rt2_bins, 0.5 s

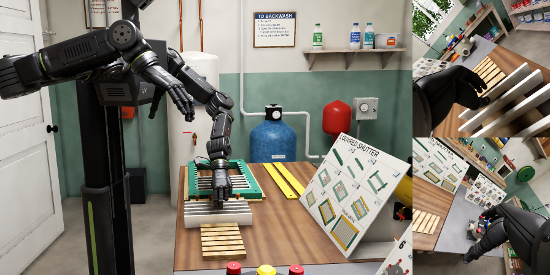R 400 -440 413, 0 0 -100, 100 0 0, 81, tips 13 -10 103, 18 89 104, 3 90 105, -11 90 102, -24 88 86. L 418 -143 71, 4 -11 -99, -37 92 -12, 15, tips 13 -25 104, 20 -53 106, 5 -53 105, -8 -34 55, -18 -33 50. Base. Camera 747 -1185 539, -32 92 -21, 94 33 -2

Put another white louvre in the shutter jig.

0 128 128 128 128 128 128 0 128 128 128 128 128 128 128 128 128 128 128 128 128 128 128 128 126 116 127 128 127 207 128 128 128 128 128 128 128 128 128 128 128 128 128 128 128 128 128 128
